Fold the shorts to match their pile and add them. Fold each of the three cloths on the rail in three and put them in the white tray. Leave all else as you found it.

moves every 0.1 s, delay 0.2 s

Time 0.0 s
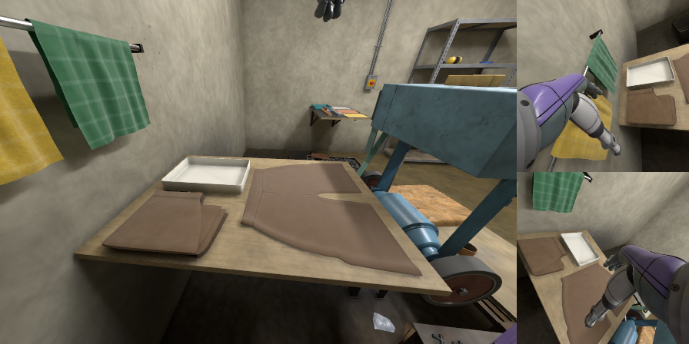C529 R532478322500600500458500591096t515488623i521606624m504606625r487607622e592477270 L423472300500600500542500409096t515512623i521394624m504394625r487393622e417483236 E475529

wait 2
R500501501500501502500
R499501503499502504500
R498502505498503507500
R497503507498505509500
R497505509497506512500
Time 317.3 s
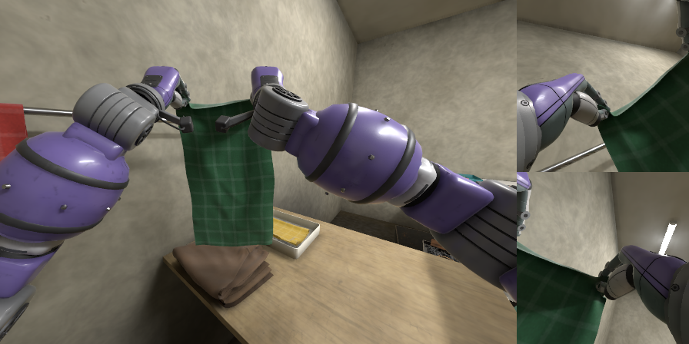C511 R502478366497520598500402520000t519546621i522556626m504548623r488547621e570527294 L454478368496520598500598480000t517452621i522444627m504450625r488453621e417551288 E500512

R492496504499506500500 L495497522499506500500
R491497504499506499500 L495497522499506500500
R491497504498506499500 L495497521498506499500
R493497503499504500500 L497497516499504499500
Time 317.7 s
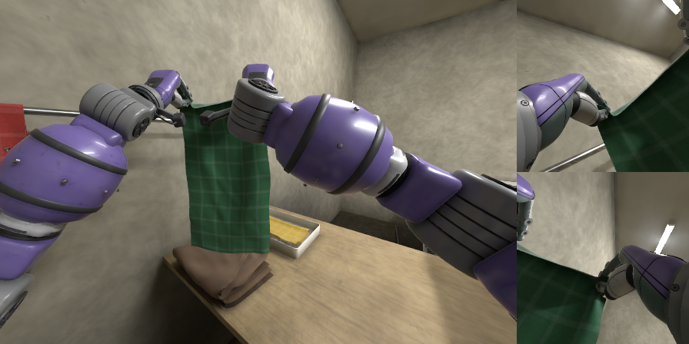C511 R499477368506522597502403522000t519546621i522556626m504548623r488547621e562524295 L452477377506522597498597478000t517452621i522444627m504450625r488453621e417548288 E500512

R495498501499503500500 L498498512499503500500
R498499501
hold
hold
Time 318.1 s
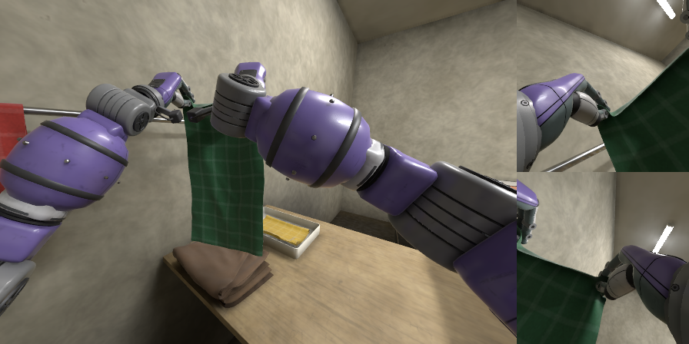C511 R496476369511524596503403524000t519546621i522556626m504548623r488547621e556521295 L451476384511525596497597476000t517452621i522444627m504450625r488453621e417543289 E500512

L500500500
hold
hold
hold
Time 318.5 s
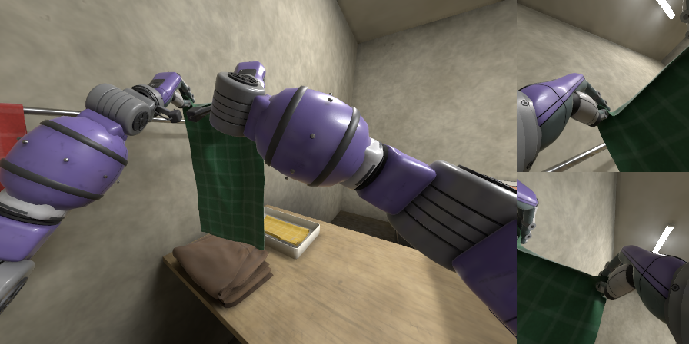C511 R496476369511524596503403524000t519546621i522556626m504548623r488547621e555521295 L451476384511525596497597476000t517452621i522444627m504450625r488453621e417543289 E500512

L500499501
hold
hold
hold
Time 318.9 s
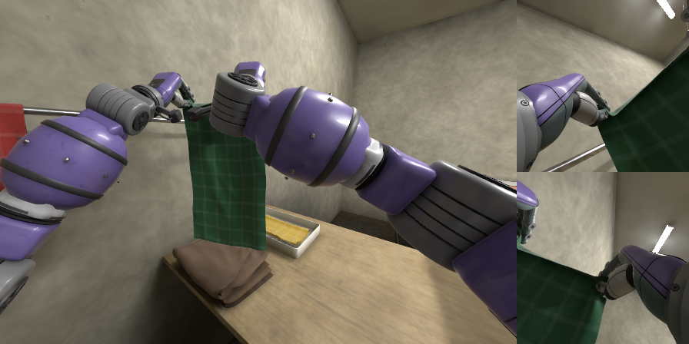C511 R496476369511524596503403524000t519546621i522556626m504548623r488547621e556521295 L450476384511525596497597476000t517452621i522444627m504450625r488453621e417543289 E500512

hold
B504501497
B513503491
B526506482
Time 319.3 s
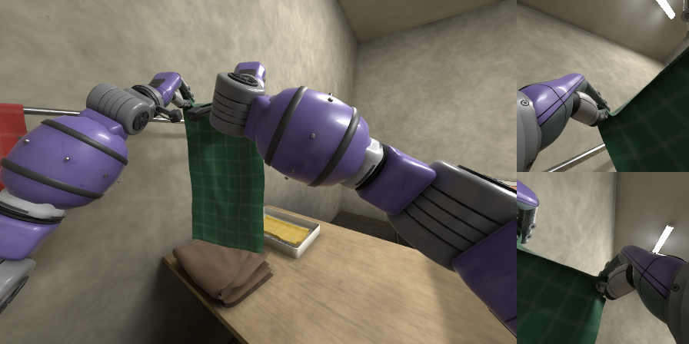C511 R496476369511524596503403524000t519546621i522556626m504548623r488547621e555521295 L451476384511525596497597476000t517452621i522444627m504450625r488453621e417543289 E500512

B538508473
L500503505 B548510465
B556511459
B561512456
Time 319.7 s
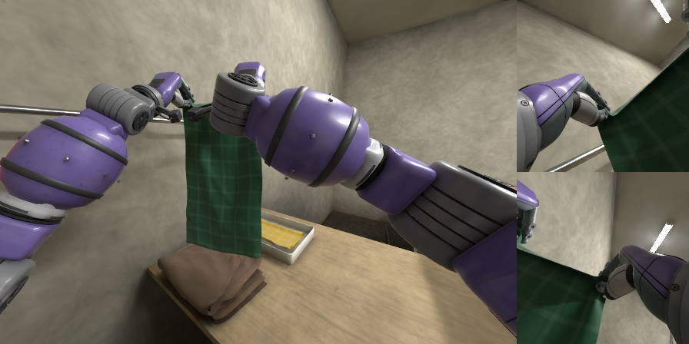C511 R496476369511524596503403524000t519546621i522556626m504548623r488547621e555521293 L450475384511524596497597476000t517452621i522445627m504450625r488453621e417543285 E500511

B563512454
B565513453
B564512453
L500501501 B559511457
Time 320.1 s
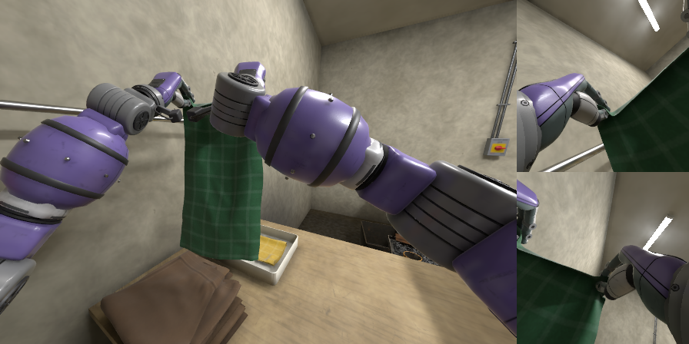C511 R496476369511524596503403524000t519546621i522556626m504548623r488547621e555521293 L451476384511525596497597476000t517452621i522445627m504450625r488453621e417543284 E500512

B553511461
B544509468
B534507475
B523505483
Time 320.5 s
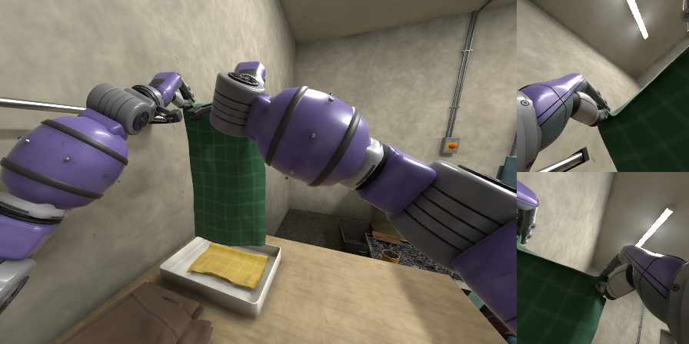C511 R496476369511524596503403524000t519546621i522556626m504548623r488547621e555521293 L451476384511525596497597475000t517452621i522445626m504450625r488453621e417543285 E500512

B511503491
hold
hold
hold
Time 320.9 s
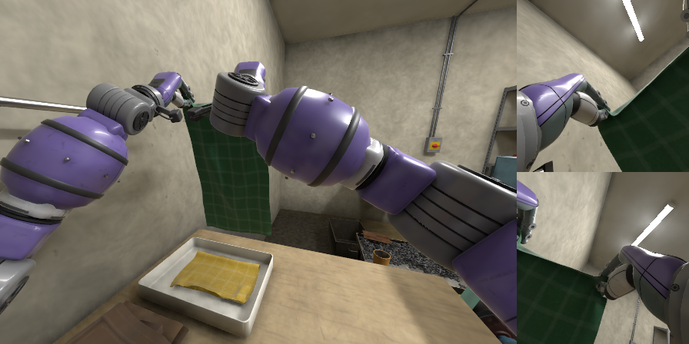C511 R496476369511524596503403524000t519546621i522556626m504548623r488547621e556521294 L451476384511525596497597475000t517452621i522445626m504450625r488453621e417543288 E500512

hold
hold
hold
hold
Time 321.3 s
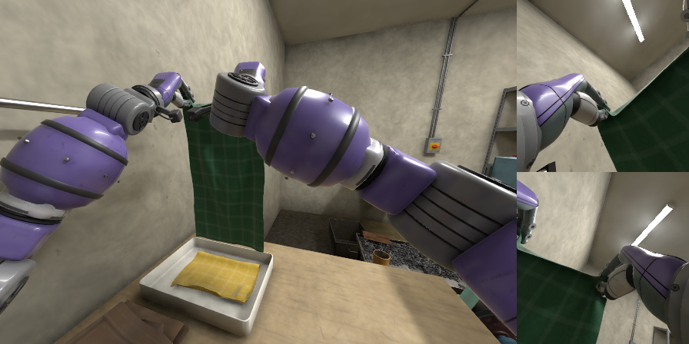C511 R496476369511524596503403524000t519546621i522556626m504548623r488547621e556521295 L451476384511525596497597476000t517452621i522445626m504450625r488453621e417543289 E500512

hold
E501502
E508517
E519539
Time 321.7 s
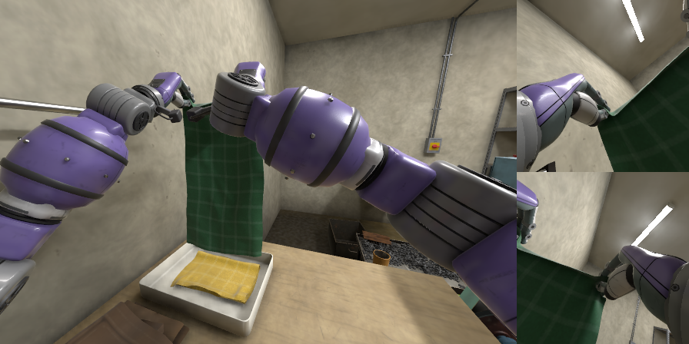C511 R496476369511524596503403524000t519546621i522556626m504548623r488547621e556521295 L451476384511525596497597476000t517452621i522445626m504450625r488453621e417543289 E500512

E527557
E527555
hold
hold
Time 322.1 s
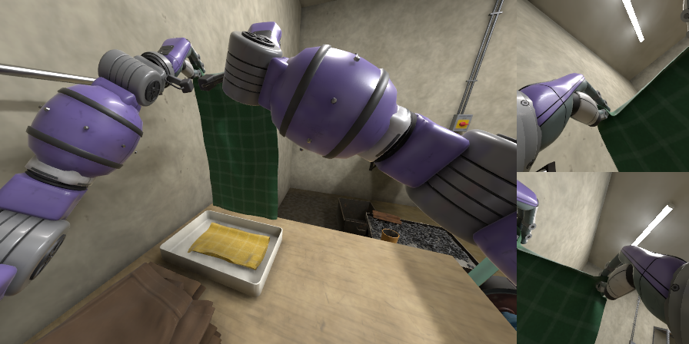C520 R507472369519524595504403524000t519546621i522556626m504548623r488547621e560517291 L462472387519525595495597476000t517452621i522445626m504450625r488453621e422539295 E504521

hold
hold
hold
hold
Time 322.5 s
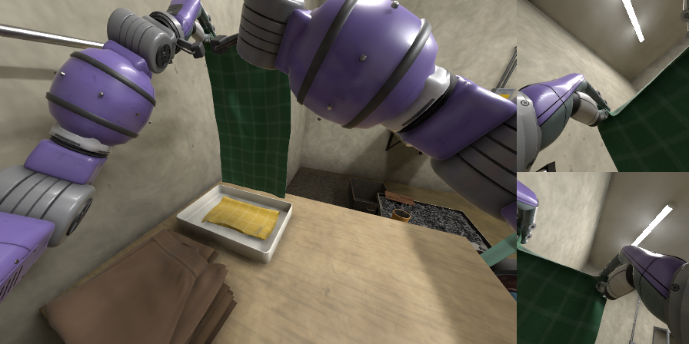C525 R513470369523524594505403524000t519546621i522556626m504548623r488547621e563515288 L470470389523525594494597476000t517452621i522445626m504450625r488453621e425537299 E507526

hold
hold
hold
hold
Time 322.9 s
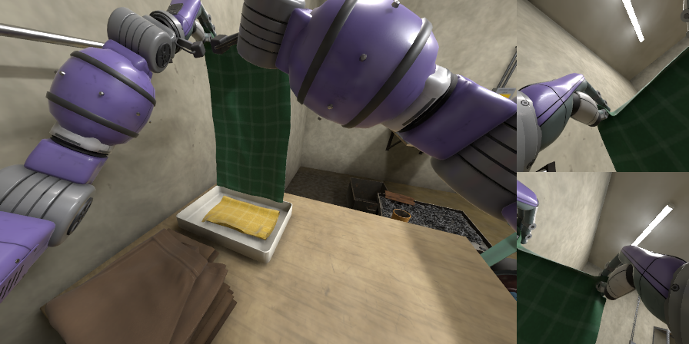C526 R513470369523524594505403524000t519546621i522556626m504548623r488547621e563515288 L470470389523525594494597476000t517452621i522445626m504450625r488453621e425537299 E507526

hold
hold
hold
hold
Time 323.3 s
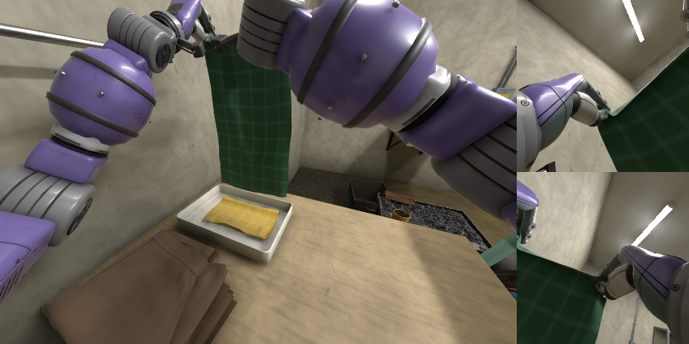C526 R513470369523524594505403524000t519546621i522556626m504548623r488547621e563515288 L470470389523525594494597476000t517452621i522445626m504450625r488453621e425537299 E507526

hold
hold
hold
hold
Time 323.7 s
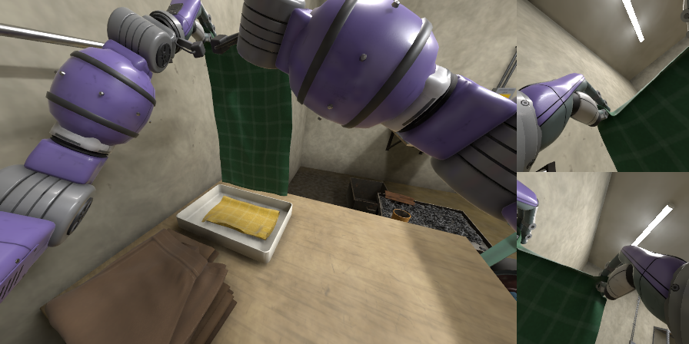C526 R513470369523524594505403524000t519546621i522556626m504548623r488547621e563515288 L470470389523525594494597476000t517452621i522445626m504450625r488453621e425537299 E507526

hold
hold
hold
hold
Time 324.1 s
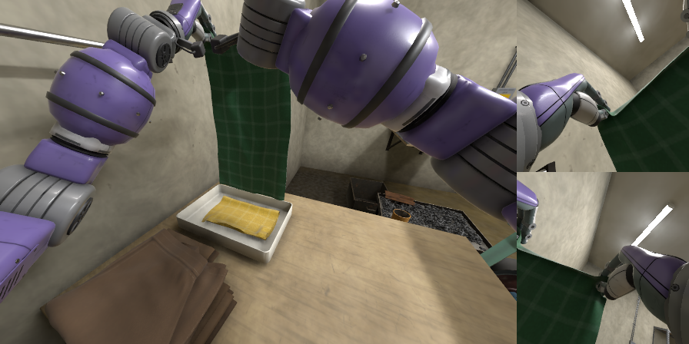C526 R513470369523524594505403524000t519546621i522556626m504548623r488547621e563515288 L470470389523525594494597476000t517452621i522445626m504450625r488453621e425537299 E507526

hold
hold
hold
hold
